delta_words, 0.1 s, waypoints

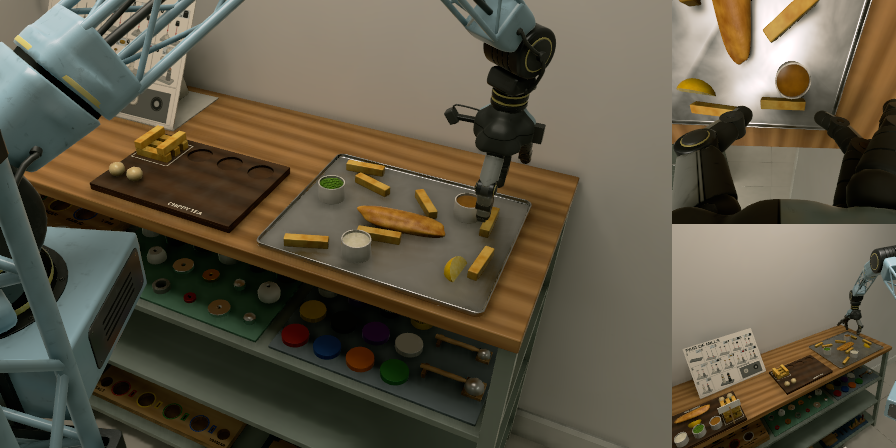R 286 663 993, 0 100 2, 43 -2 90, 86, tips 0 -56 176, 30 124 157, 0 53 178, -30 124 157. Camera 1600, 0 60 80, 100 -1 0

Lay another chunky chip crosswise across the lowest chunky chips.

R right 3 down 17 near 1 tipaway 0 open 1t500500500i500500500m500500500r500499501
